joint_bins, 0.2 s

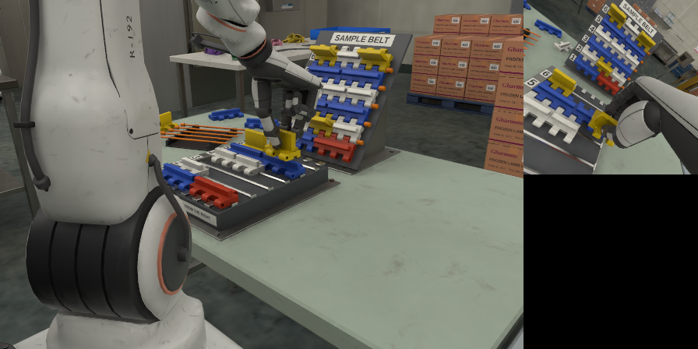R joints -34 1 118 -50 39 53, 553 261 128, 4 0 -100, 100 0 4, 6, tips 22 52 176, 33 79 178, 9 79 177, -14 60 79, -31 59 73. Torso joints 406. Base. Camera -85 -353 402, 64 68 -37, 72 -69 -3

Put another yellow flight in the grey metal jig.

106 121 136 112 143 151 0 128 128 128 128 128 128 128 128 128 128 128 128 128 128 128 128 128 128 128
